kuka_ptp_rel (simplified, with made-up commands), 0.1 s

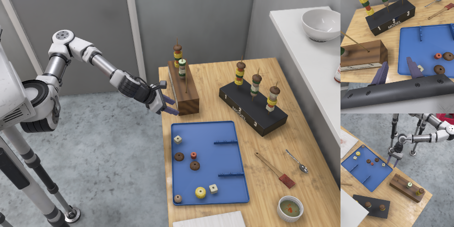R joints -60 96 92 139 130 65 -72, 706 -100 135, 67 -22 -70, -31 -95 0, 50. Torso joints 492. Base. Camera 277 -837 1044, 33 58 -74, 84 -54 -5

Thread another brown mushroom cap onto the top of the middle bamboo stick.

PTP_REL {A1 3.68, A2 -0.71, A3 1.02, A4 0.74, A5 2.04, A6 3.49, A7 -3.86}
SET_torso({t1 -2.3})
